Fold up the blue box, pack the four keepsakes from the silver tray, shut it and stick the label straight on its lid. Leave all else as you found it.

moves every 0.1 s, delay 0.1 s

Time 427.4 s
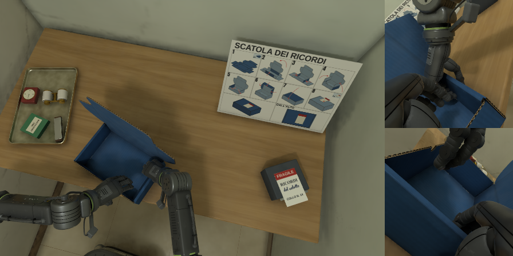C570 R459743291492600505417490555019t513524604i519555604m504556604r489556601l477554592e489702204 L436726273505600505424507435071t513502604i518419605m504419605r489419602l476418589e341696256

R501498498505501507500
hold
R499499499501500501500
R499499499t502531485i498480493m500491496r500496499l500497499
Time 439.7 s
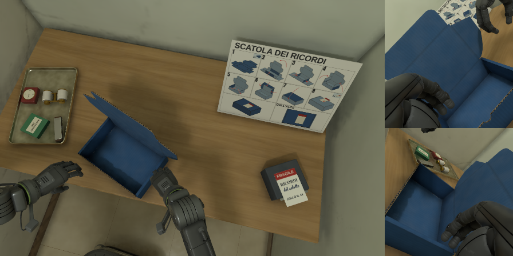C570 R472709277494599511439487578026t512520605i518558605m503559605r489559602l477561592e511685186 L404699280511599513433517428044t513489604i518433605m503433605r489432603l477430592e309672255

R515463470503522502500 L449464504502493498500
R515464470503522502500 L452465504502493498500
R515464470502522502500 L465476502
R515464469502522502500
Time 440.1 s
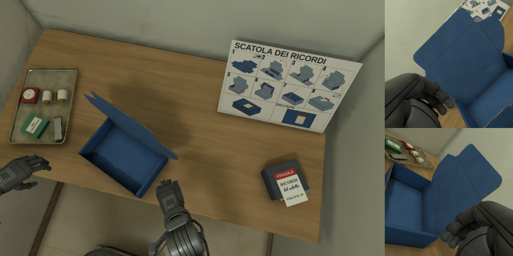C570 R478697267495599517462483591026t512520605i518558605m503559605r489559602l477561592e517678173 L387687282513598516440520423044t513489604i518433605m503433605r489432603l477430592e294666246

R516464470502523502500
R515466472502521502500
R510476480501515501500
R505487489 L499499499
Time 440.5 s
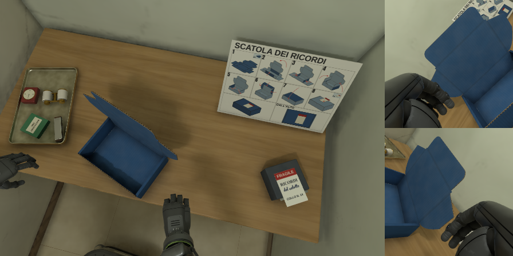C570 R483684257498598520488480597026t512520605i518558605m503559605r489559602l477561592e520671163 L383684282513598517441521422044t513489604i518433605m503433605r489432603l477430592e291665244

R501496496
hold
R500499499500500500500
R500500499 L500500499
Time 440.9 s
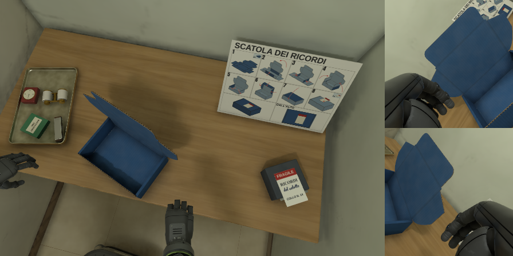C570 R484681255499598521495479598026t512520605i518558605m503559605r489559602l477561592e520670161 L382683282512598517441521422044t513489604i518433605m503433605r489432603l477430592e291665244

R499503499 L500503499
R499509499e500507500 L500509499e500507501
R499517499e500516500 L499517499e500516500
R500524499e500522499 L499524499e500523500
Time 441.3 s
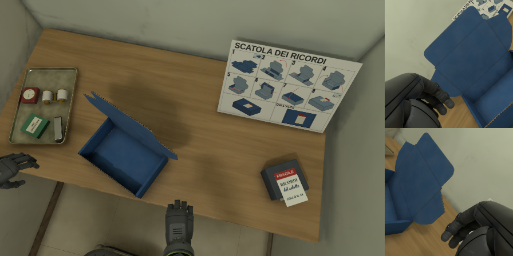C570 R484682254499598521495479598026t512520605i518558605m503559605r489559602l477561592e520670160 L383685282512598517441521422044t513489604i518433605m503433605r489432603l477430592e291666244

R500527499e500524499 L499528499e500526500
R500528499e500526499 L500528499e500527500
R499525499e500525501 L500525499e501525500
R499522499e500523501 L500522499e501523501
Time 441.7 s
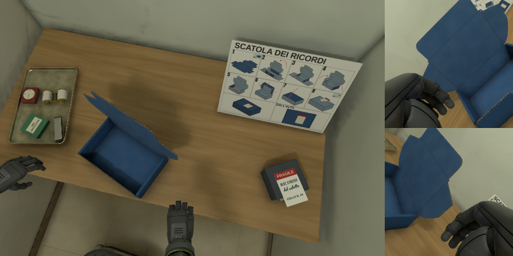C570 R485692254499598521495479598026t512520605i518558605m503559605r489559602l477561592e520678160 L382694282512598517441521422044t513489604i518433605m503433605r489432603l477430592e291674243

R499523499e500523501 L499522499e500523501
R499526499e500526501 L499525499e500526500
R500525499e500527501 L499525499e501526501
R500526499e500528501 L500526499e501527501
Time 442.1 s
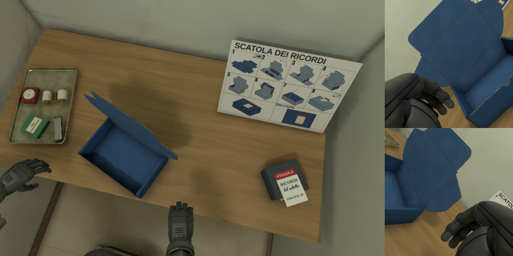C570 R484700254499598521495479598026t512520605i518558605m503559605r489559602l477561592e520686160 L382702282512598517441521422044t513489604i518433605m503433605r489432603l477430592e291682243

R500527499e500528501 L500527499e501528501
R499528499e500529501 L500528499e501529501
R499527499e500529501 L499528499e501529500
R499525499e500527501 L499525499e500526500
